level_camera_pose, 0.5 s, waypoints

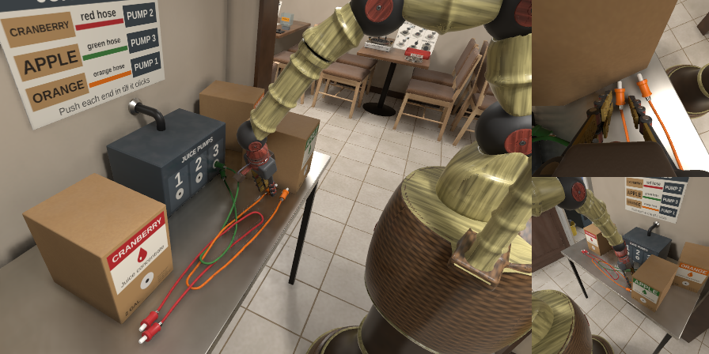R 68 656 856, 24 90 37, 71 9 -70, 33. Base. Camera 686, 5 58 81, 100 -9 0
R517664464524590537571509430033 B500500500

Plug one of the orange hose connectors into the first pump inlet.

R518666465524590537571510430033
